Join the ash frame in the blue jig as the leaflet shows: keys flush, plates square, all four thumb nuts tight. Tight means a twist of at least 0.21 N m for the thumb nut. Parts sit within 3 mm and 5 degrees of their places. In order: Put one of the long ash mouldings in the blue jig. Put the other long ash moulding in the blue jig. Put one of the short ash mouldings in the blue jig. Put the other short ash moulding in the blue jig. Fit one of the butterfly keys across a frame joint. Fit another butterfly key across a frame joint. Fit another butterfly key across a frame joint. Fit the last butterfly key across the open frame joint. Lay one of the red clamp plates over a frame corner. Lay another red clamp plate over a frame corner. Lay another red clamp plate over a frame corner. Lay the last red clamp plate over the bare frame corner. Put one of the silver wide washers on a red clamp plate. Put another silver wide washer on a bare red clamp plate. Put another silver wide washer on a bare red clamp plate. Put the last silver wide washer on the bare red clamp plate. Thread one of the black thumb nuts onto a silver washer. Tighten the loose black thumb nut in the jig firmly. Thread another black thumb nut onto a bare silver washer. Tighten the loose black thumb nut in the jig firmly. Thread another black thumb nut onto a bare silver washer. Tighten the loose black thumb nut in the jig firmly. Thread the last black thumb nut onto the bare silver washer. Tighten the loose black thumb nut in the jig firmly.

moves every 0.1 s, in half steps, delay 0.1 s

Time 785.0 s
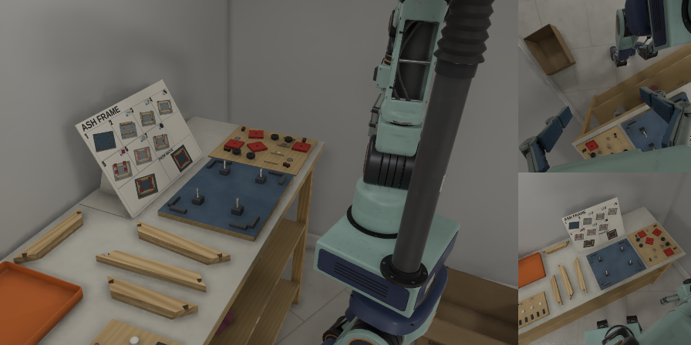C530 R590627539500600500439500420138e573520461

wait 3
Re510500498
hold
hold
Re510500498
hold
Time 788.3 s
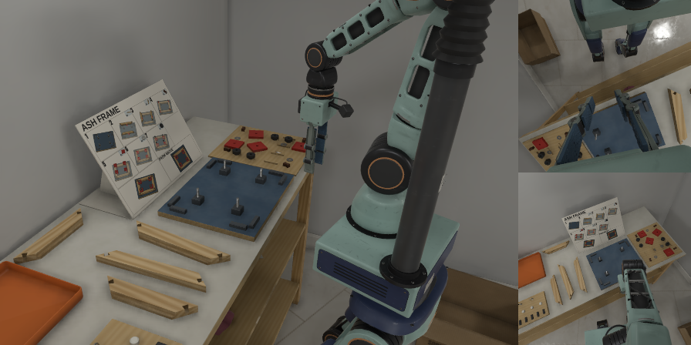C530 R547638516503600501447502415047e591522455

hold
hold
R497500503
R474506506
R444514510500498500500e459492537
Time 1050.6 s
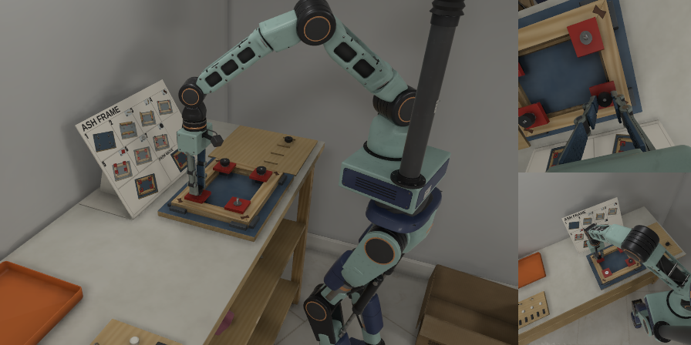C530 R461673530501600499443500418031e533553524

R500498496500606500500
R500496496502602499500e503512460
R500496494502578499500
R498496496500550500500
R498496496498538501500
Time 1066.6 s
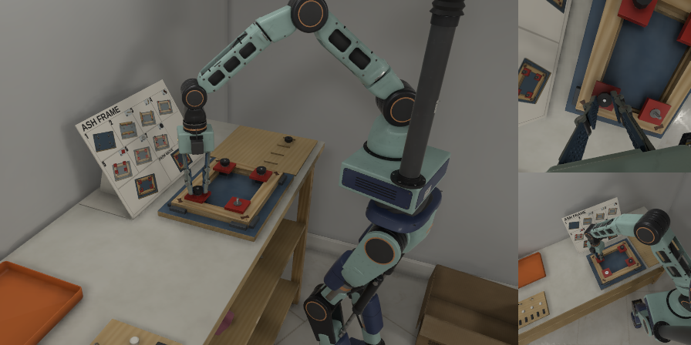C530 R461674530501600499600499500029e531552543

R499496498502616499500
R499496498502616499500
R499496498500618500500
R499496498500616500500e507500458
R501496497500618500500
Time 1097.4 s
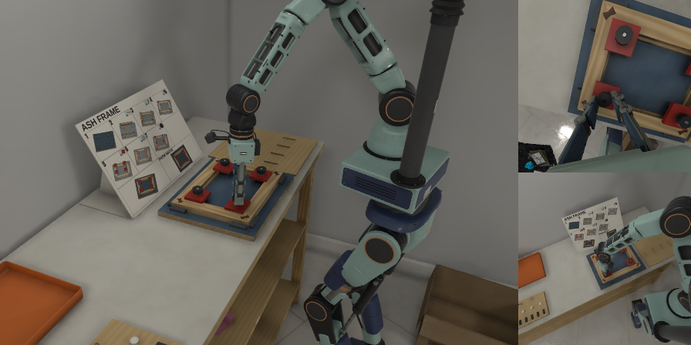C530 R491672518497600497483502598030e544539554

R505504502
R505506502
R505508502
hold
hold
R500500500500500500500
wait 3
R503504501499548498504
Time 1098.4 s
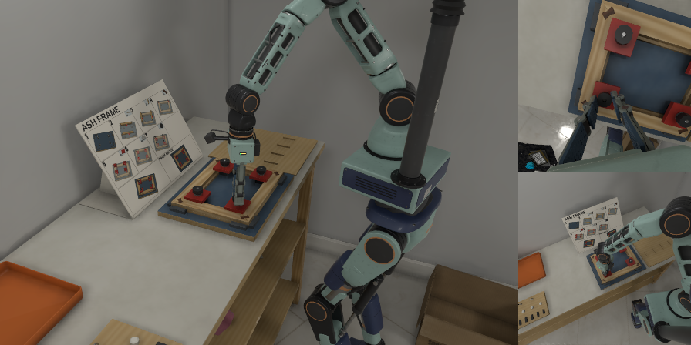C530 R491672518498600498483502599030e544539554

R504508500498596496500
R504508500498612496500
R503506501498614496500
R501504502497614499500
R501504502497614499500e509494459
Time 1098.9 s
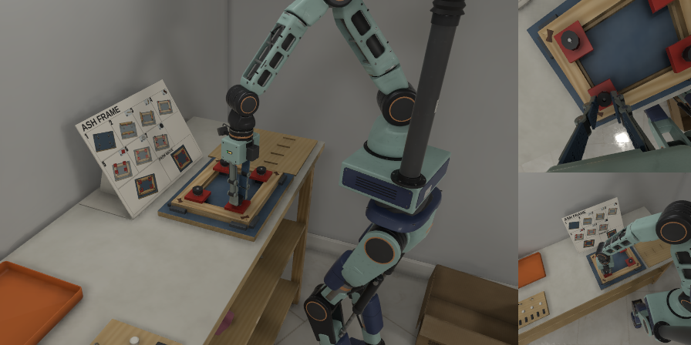C530 R491672518498600498573503568029e546537545

R502504504497614497500
R503504503498614496500
R503504503498612496500
R503504503498616496500
R505502502498616496500
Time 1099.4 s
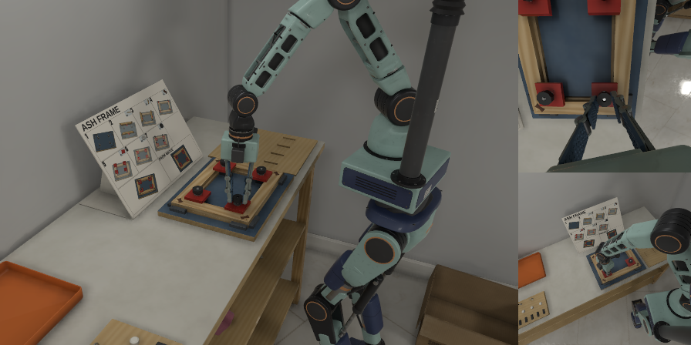C530 R491673518498600498594502467029e549536536

R505502502498612496500e508502462
R507502501497612497500
R507502501497612497500
R506502500496614495500
R506502500496616495500e505506461
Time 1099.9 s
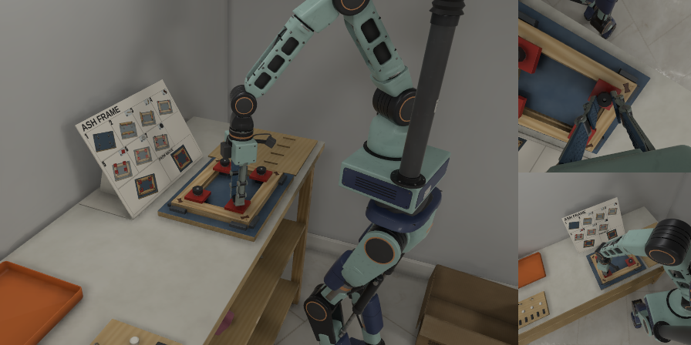C530 R491673519497600498517499401029e551537527

R508502499496614495500
R507502497497606497500
R507502497497580497500
R507500497497552497500
R507500495497542497500
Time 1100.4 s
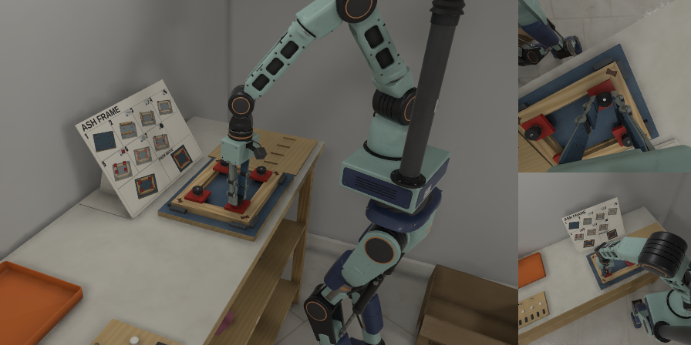C530 R491673519498600499438498422029e553538519

R507500495497538499500
R507500495497538499500
R507500495497542499500
R507500495497570497500e506508474
R506500493497596497500e508512462
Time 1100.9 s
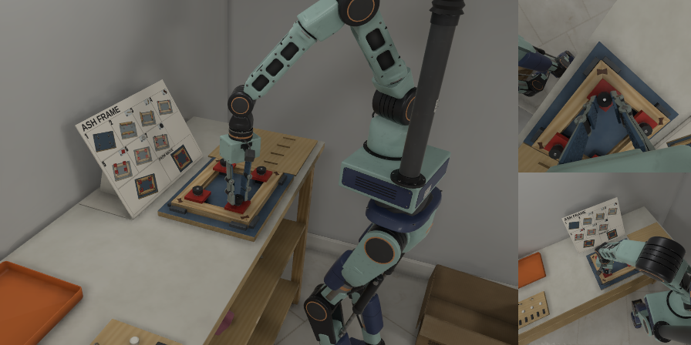C530 R491673519498600499409497458029e554540514

R506500493497608497500e508514462
R506500493495612498500e508514462
R504500494495612498500e507516460
R503500492497596497510
R503500492499516498509
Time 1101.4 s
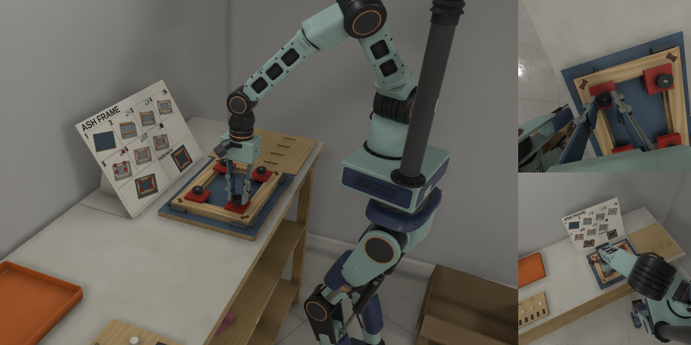C530 R491673519498600499416499554032e556544504

R503500497500430500500
R499500503501390502500
R499500503503384501500
R500500500503380503500
R500500500503380503500e494488537
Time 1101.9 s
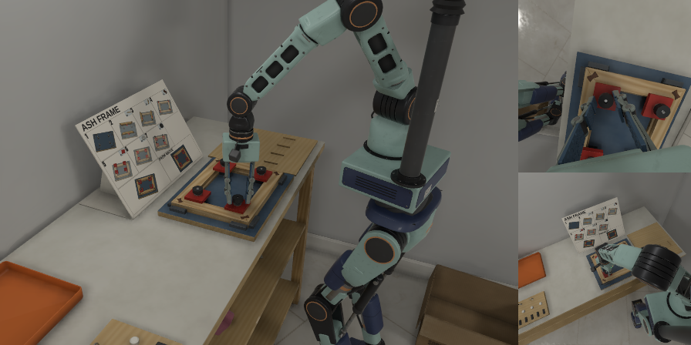C530 R492673518498600498406498465038e554540514

R501500502503386501500
R500500500503382501500
R498500501503384501500
R500500500503384501500
R500500500503384501500e494494533
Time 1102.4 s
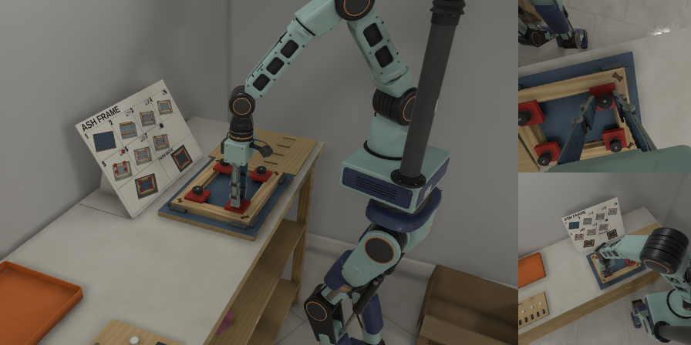C530 R491673518498600499490498400038e551537524

R501500502503384501500
R501500502503384501500
R500500500501382502500
R500500500501384502500
R501500502503382501500e493500529
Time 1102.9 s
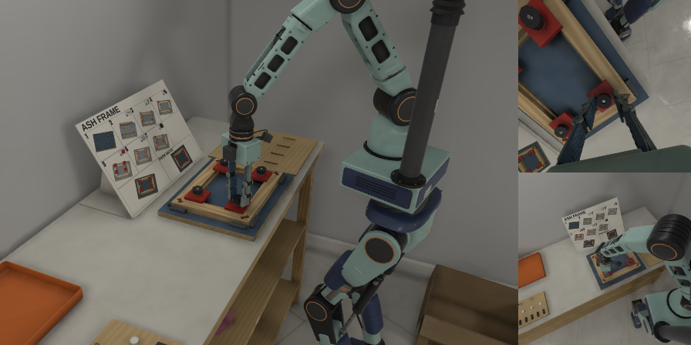C530 R491673518498600498585500448038e549537534

R500500500503384501500
R500502500503382501500
R501502502503384501500
R500500500503384501500
R500500500503384501500
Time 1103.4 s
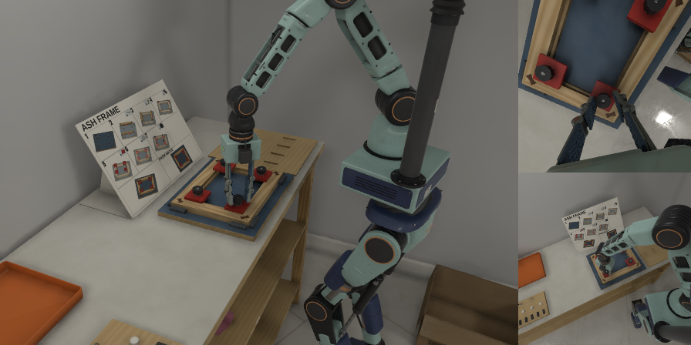C530 R492673518499600498584502555038e546537543

R501502502503386501500
R501502502501386502500e494506533
R500500500501390502500
R500500500501430502500
R500500500
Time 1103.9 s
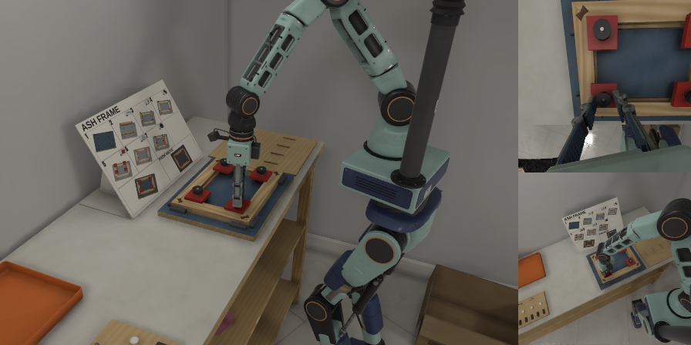C530 R492673519498600498504502600038e544539552

R499500498500498500500
hold
R500500500500508500487
R500500500499550498500
R500500500497594499500
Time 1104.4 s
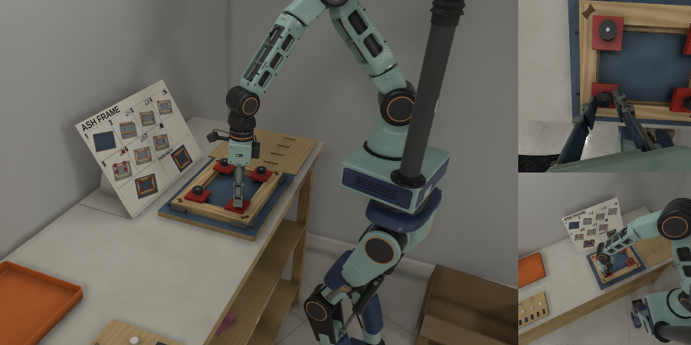C530 R492673518498600498519502598031e544539550

R499500503497614499500
R499500503497620499500
R502500504497620499500
R502498504497620499500e512494460
R502498506497618499500
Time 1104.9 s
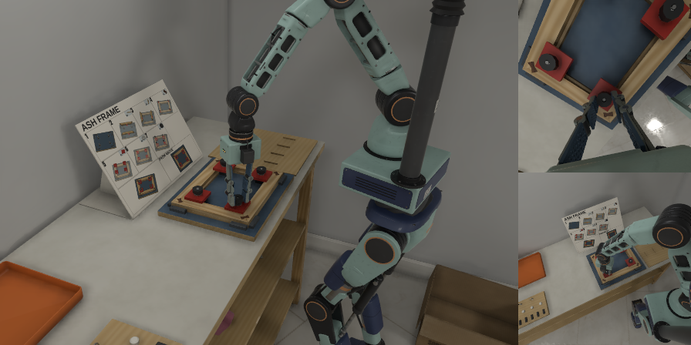C530 R491673518498600498596502527031e547537541

R504498505499616498500
R504498505498618496500
R506498504497618497500
R506498504498618496500e510500461
R508498503498618494500
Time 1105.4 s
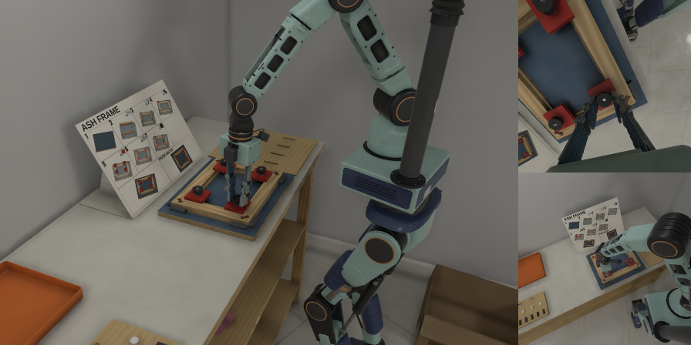C530 R490674518497600498566500425031e549537531

R508498503498616494500
R509498501496616495500
R509498501497618497500e511504459
R510498498496616495500e510506457
R509498496496616495500
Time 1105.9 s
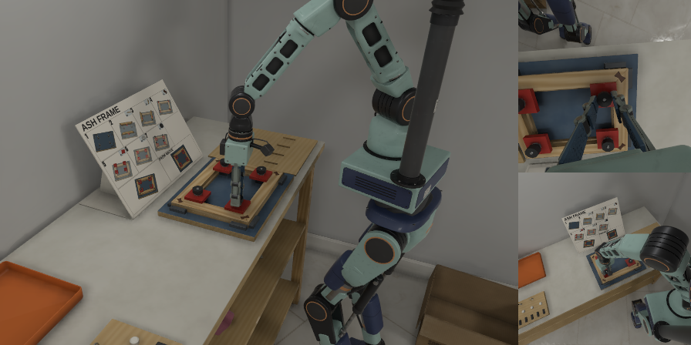C530 R490674519497600499461498408031e552538521

R509498496496616495500
R508498494497618497500
R508498492495618498500
R508498492495618498500
R505498491495616498500e512516456
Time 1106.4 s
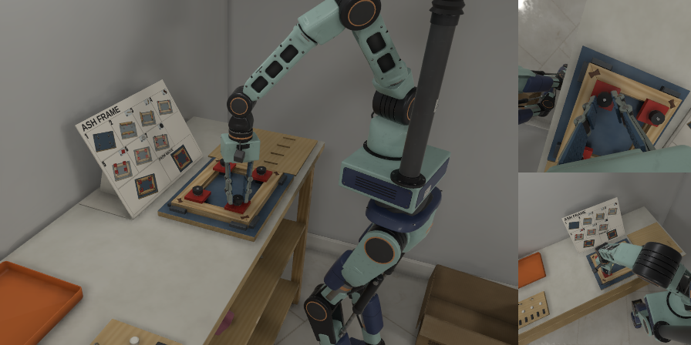C530 R491674519498600499400498494031e554541511

R505498491497620497500
R503498492497600497510
R504498494497518499507
R503498497501430502500
R501500502503390501500
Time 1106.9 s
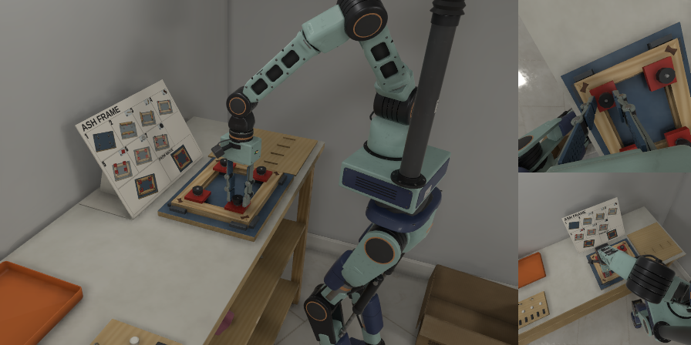C530 R492674518498600498406499533038e555543507

R500500500503382501500
R500500500501384502500e492486538
R500500500501382502500
R500500500503384503500
R498500501503384503500
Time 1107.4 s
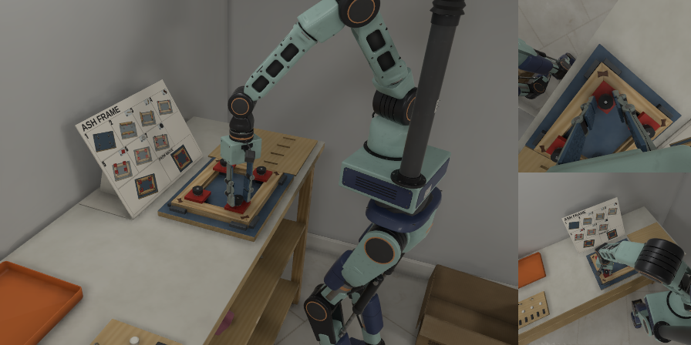C530 R491674518498600498430497428038e553539517

R501500502503384501500
R499500503503384501500
R500500500503384501500
R500500500503382501500
R500500500503384501500e493496531
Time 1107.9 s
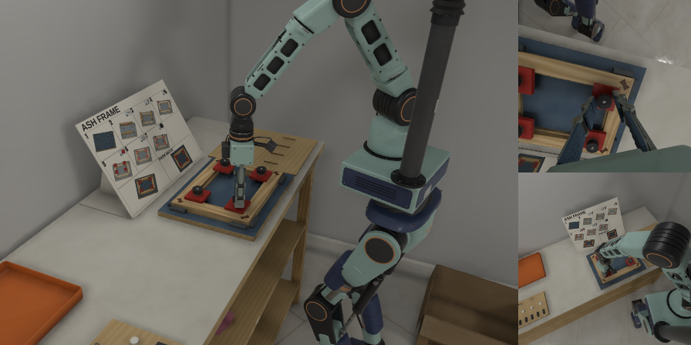C530 R492674518498600498534499406038e550537528

R501500502503384501500
R501500502503384501500
R501500502503384501500
R500500500503384501500
R500500500503382501500e492502532
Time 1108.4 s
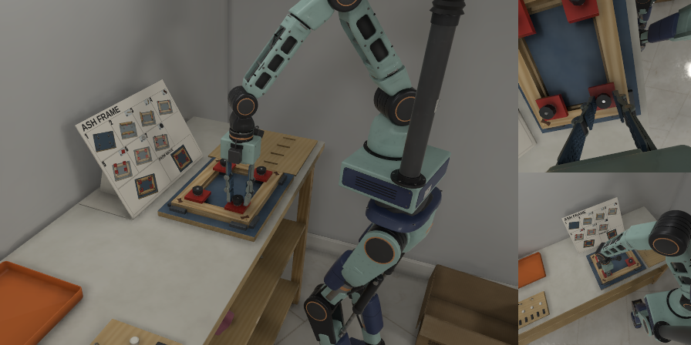C530 R492673518498600499599502490038e548537538

R500500500501384502500
R500502500501384502500
R501502502503386501500
R500500500503384501500
R500500500503386501500e492508532
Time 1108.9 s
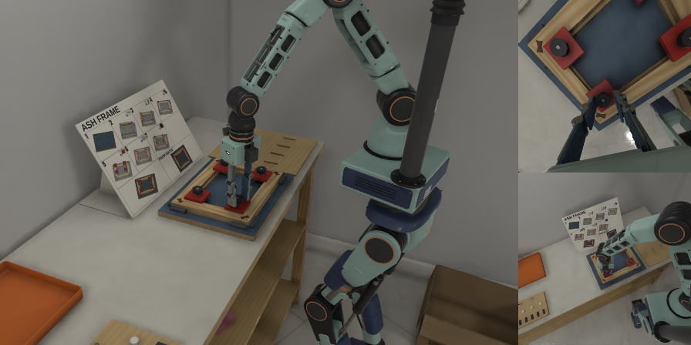C530 R492673518498600498552503585038e545538548

R501500502503394501500
R500500500501432502500
R500502500500476500500
hold
hold
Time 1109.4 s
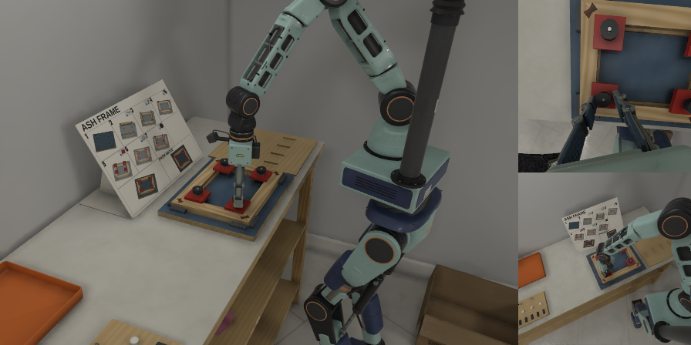C530 R492674518498600498503502600038e544539552

R500500500498546501487
R500498500497592499500
R499498498497608499500
R499498503497608499500e510492461
R500498504497610499500
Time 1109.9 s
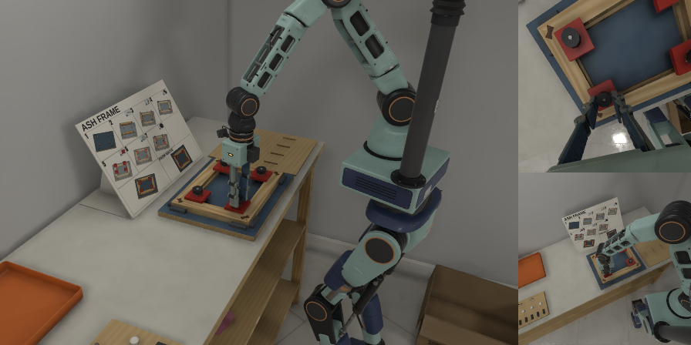C530 R491674518498600498570503571031e545538545

R502498504499610498500
R502498504499610498500
R502498506497610499500
R504498505497610497500
R504498505498610496500
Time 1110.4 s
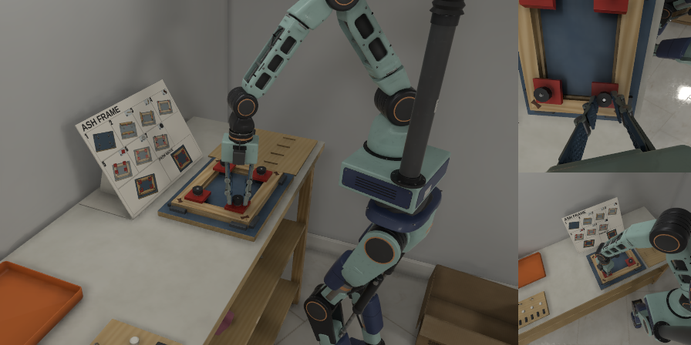C530 R491674518498600497597502475031e548537537

R506498504498608496500e512500460
R506498504498608496500
R508498503498608496500
R507498501498608496500
R509498501496606495500
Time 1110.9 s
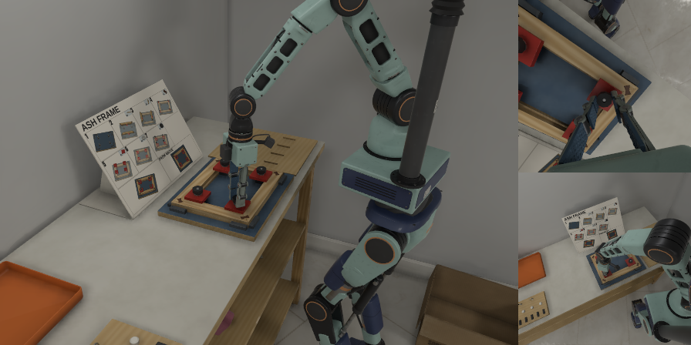C530 R490674518497600498529499404031e550537527

R509498501496610495500
R508498499496608495500
R509498496497608497500e509506459
R509498496497610497500e510506457
R508498494497606497500e511508463
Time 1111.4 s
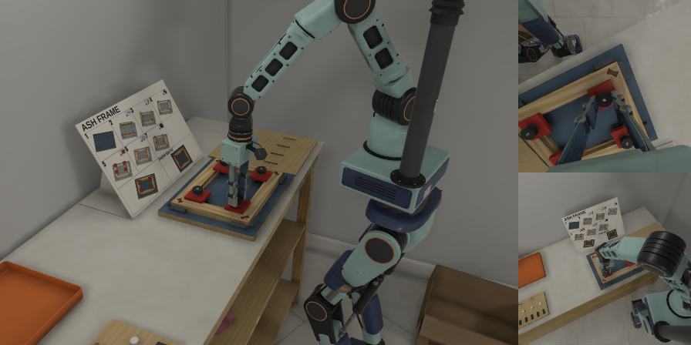C530 R491674519497600499431497427031e552539517

R508498494496606495500e510510466
R506498493495608498500e511512463
R506498493497608497500
R505498491497610497500
R505498491497608497500
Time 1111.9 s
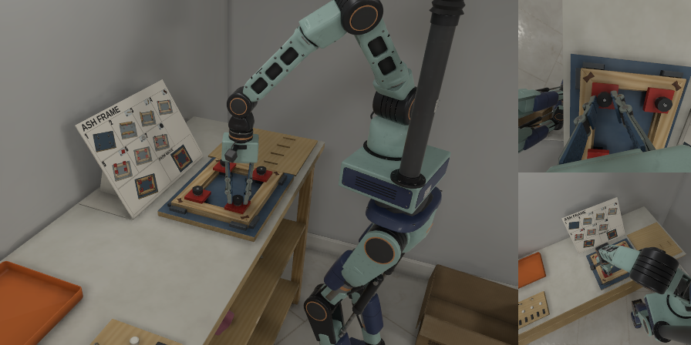C530 R491674519498600499402498522031e555543507

R503498492497590497510
R503498492497514499507
R502498495500428500500
R501500502503390501500
R500500500501384502500e492484538
